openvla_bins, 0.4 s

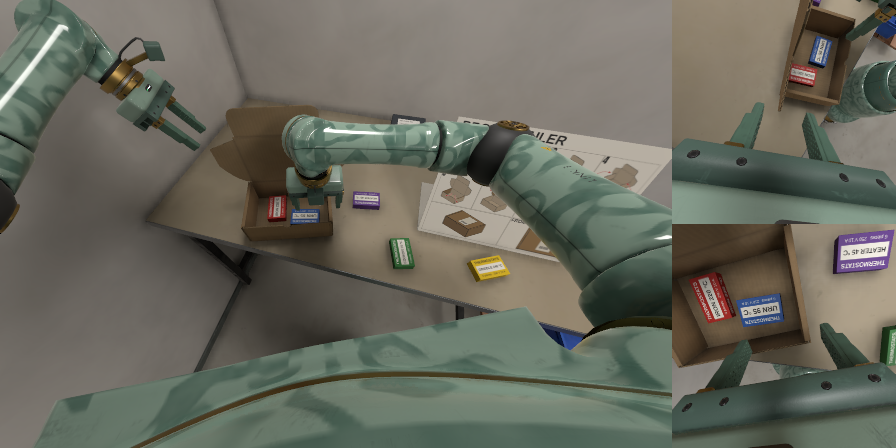R -45 -49 550, -2 38 92, 100 -6 5, 88. L -318 -201 508, 49 42 77, 9 85 -52, 50. Base. Camera 1349, 0 -52 -85

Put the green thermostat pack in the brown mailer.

198 155 124 117 131 131 190 128 128 128 128 128 128 116 128 128 128
